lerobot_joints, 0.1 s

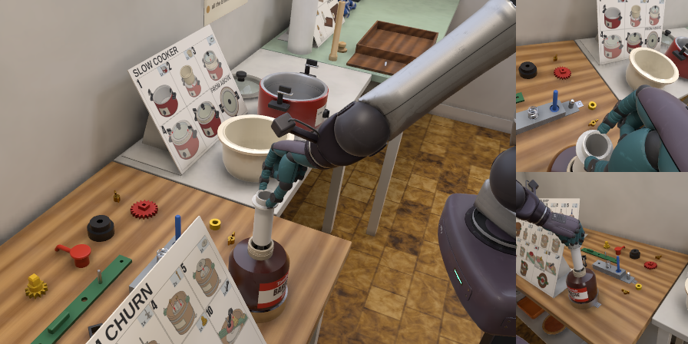R joints -30 9 -17 124 121 -39 -43, 480 -7 264, 33 10 -94, 32 -95 1, 16, tips 15 26 124, 15 69 125, 6 45 62, -10 43 56, -22 41 51. Torso joints 730. Base. Camera 499 711 795, 0 -83 -56, -100 -5 7
{"j1.pos": -29.6, "j2.pos": 9.3, "j3.pos": -16.9, "j4.pos": 124.4, "j5.pos": 120.6, "j6.pos": -39.3, "j7.pos": -43.3, "grip.pos": 17, "thumb_x.pos": 14.8, "thumb_y.pos": 26.3, "thumb_z.pos": 124.2, "index_x.pos": 14.6, "index_y.pos": 69.3, "index_z.pos": 125.2, "middle_x.pos": 6.3, "middle_y.pos": 45.2, "middle_z.pos": 62.2, "ring_x.pos": -10.2, "ring_y.pos": 43.4, "ring_z.pos": 55.8, "little_x.pos": -21.9, "little_y.pos": 41.5, "little_z.pos": 50.8, "t1.pos": 730.4, "forward.pos": 0.0, "left.pos": 0.0, "turn_left.pos": 0.0}

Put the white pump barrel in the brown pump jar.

{"j1.pos": -32.7, "j2.pos": 15.4, "j3.pos": -20.6, "j4.pos": 126.5, "j5.pos": 114.2, "j6.pos": -34.1, "j7.pos": -33.4, "grip.pos": 1, "thumb_x.pos": 14.9, "thumb_y.pos": 40.2, "thumb_z.pos": 120.2, "index_x.pos": 16.4, "index_y.pos": 55.5, "index_z.pos": 121.3, "middle_x.pos": 6.3, "middle_y.pos": 45.2, "middle_z.pos": 62.1, "ring_x.pos": -10.3, "ring_y.pos": 43.7, "ring_z.pos": 55.5, "little_x.pos": -21.2, "little_y.pos": 40.7, "little_z.pos": 51.5, "t1.pos": 731.0, "forward.pos": 0.0, "left.pos": 0.0, "turn_left.pos": 0.0}
